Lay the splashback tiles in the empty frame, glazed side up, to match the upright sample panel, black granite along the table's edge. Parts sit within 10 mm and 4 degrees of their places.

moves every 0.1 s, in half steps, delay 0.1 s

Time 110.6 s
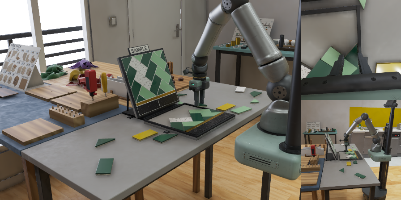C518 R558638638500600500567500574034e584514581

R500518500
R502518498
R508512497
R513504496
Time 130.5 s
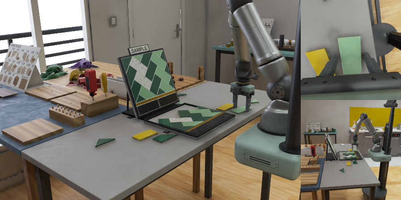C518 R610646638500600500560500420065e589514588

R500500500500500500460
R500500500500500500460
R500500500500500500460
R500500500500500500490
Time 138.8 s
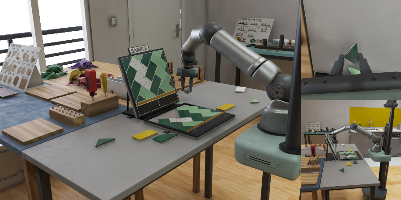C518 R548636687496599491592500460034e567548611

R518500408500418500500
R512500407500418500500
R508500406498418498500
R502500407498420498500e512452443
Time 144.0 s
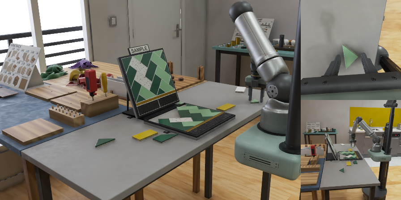C518 R637646669500600500581500442050e598527614

hold
R500498500500500500460
R500500500500500500460
R500500500500500500466
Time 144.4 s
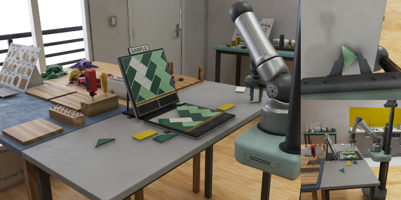C518 R637646669500600500581500442034e598527614

hold
R500492500
R500474500e492492487
R490462499
R471460494
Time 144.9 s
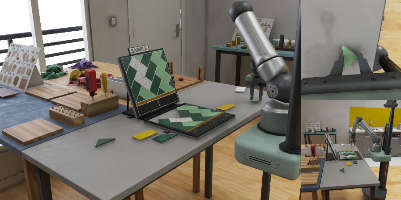C518 R637643669500600500581500441034e597526612

R447466488
R421478484500502498500
R400490481500504498500
R386498477500504500500
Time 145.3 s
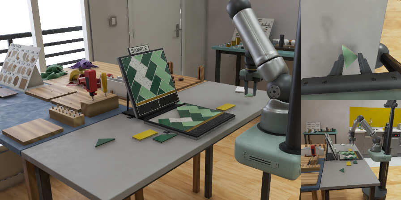C518 R626636666500600500581500441034e592521603

R380500476500504502500
R378500478500504502500
R378500476498504500500e446508454
R378500476500504500500e446512456
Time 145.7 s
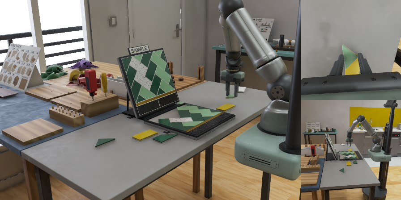C518 R600636661500600500579500438034e582520593

R376500476500504500500e452512456
R380500476500504500500e455514461
R378500476500504502500e455518463
R378500476500504502500e457522463
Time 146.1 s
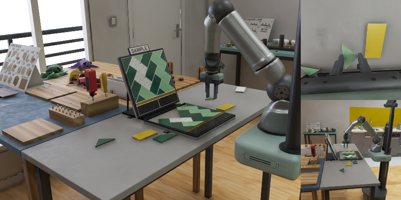C518 R573636656501600500577499436034e570523583

R386502477500504500500
R396506481
R417508484500502502500
R445512490
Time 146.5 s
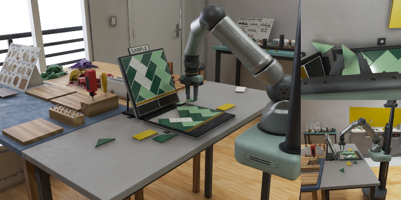C518 R547636651501600500575499434034e561529576

R470510496
R488506498
hold
R500498500
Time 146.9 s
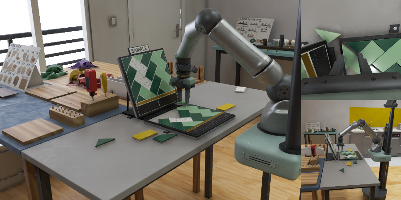C518 R539638649500600500574500433034e558531575

hold
R500504500
R500512500
R500516500
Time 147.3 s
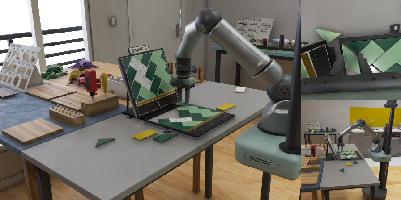C518 R539639649500600500575500433034e558531575

R500516500
R502512500
R502506500
hold
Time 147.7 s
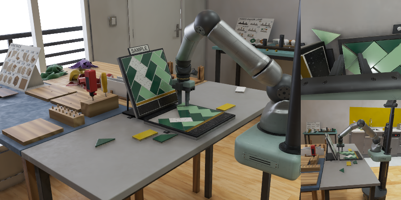C518 R539642649500600500575500433034e557533576

hold
R500502498500502500531
hold
R500500500
hold
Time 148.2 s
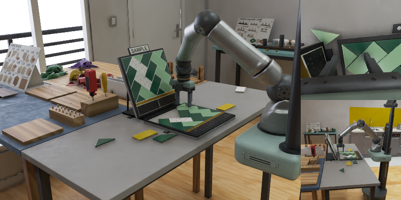C518 R539642649500600500574500433065e557533576

R500492500
R500476500
R505470505500498500500
R516476515
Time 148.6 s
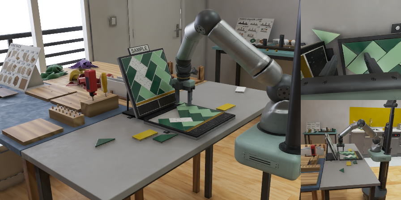C518 R539640649500600500574500433065e558532575

R532486527500496500500
R549494540500494500500
R559500549500494500500e513504538
R568500559500492500500
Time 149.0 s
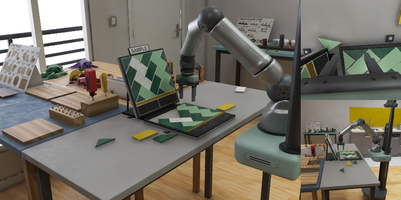C518 R546636655500600500576500435065e561530579

R572500561500490500500
R574500561500492500500
R574500561500492500500
R574500563500492500500
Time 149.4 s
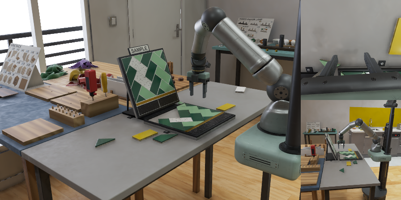C518 R562636668500600500580500440065e566531590

R574500561500492500500
R574500561502492500500e525518552
R574500561502490500500
R574500563500490498500
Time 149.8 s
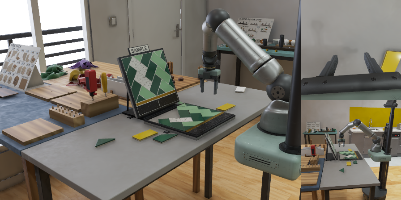C518 R578636682500600500584500445065e572534603

R574500561500492500500
R574502561500492500500
R574500561500492500500
R574500563502492500500
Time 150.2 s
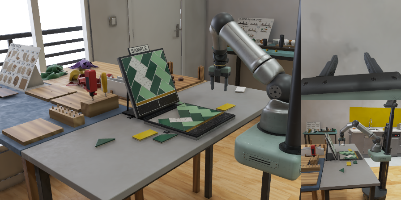C518 R593636694500600500587500450065e580539615

R574500561502492500500
R574500561500492500500
R574502561500492500500e549544552
R574504561500492500500
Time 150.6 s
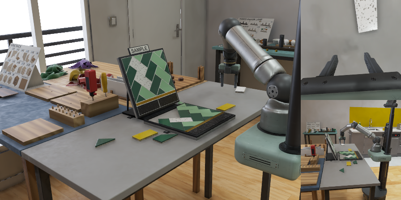C518 R609636708500600500590500456065e591546627

R568510559502492500500
R563518552502492500500
R548520542500494500500
R532518529500496500500
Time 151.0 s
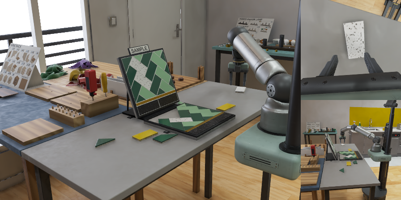C518 R626638722500600500593500463065e604557637

R518518515
R507524507
R502526502
R500520500
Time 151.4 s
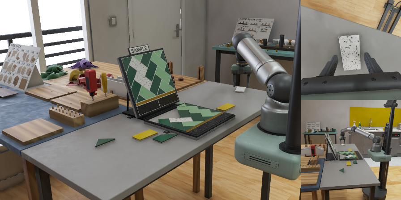C518 R631642726500600500593500464065e609564641

R498510500
R498504500
R500502500
hold
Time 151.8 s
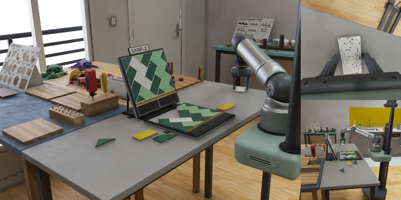C518 R631646726500600500593500464065e609565641

hold
R500500500500500500460
R500500500500500500460
R500500500500500500460
R500500500500500500490
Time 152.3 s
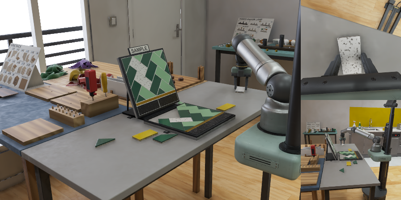C518 R631646726500600500593500464050e609565641

R500490500500500500490
R500474500500500500490
R493460493
R479456479500506500500
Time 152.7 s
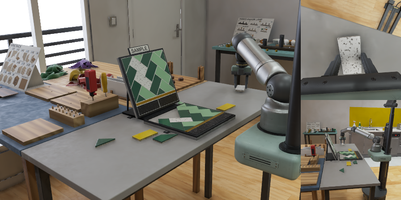C518 R631642726500600500593500464050e609564641

R459464460500512500500
R442476441500516500500e432442454
R426488426500522498500
R416496415500526498500
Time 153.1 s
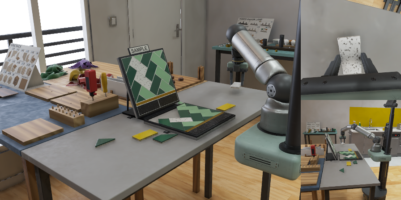C518 R623636718500600500590501457050e600552634

R410498410498526500500
R411498408498526500500
R409498408498526500500
R409498408500526500500e439464422
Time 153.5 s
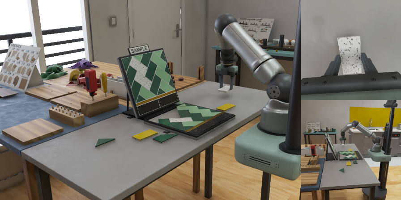C518 R601636696500600500578500438050e583540618

R410500410500528500500e441472421
R408500410498528500500e449474420
R409498408498526500500e455476419
R411498408500526500500e460480415
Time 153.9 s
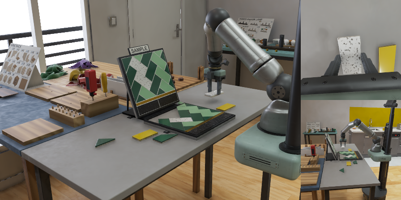C518 R581636676500600500564500423050e571532600

R409500408500526500500e464484416
R408500410500526500500e468488416
R410498410500526500500e470492417
R410498410498526502500e474496417
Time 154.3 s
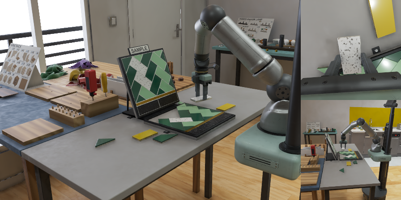C518 R561636655501600501547500412050e563528581

R408500410498526500500
R409502408500528500500
R411500408500528500500
R410498410500526500500
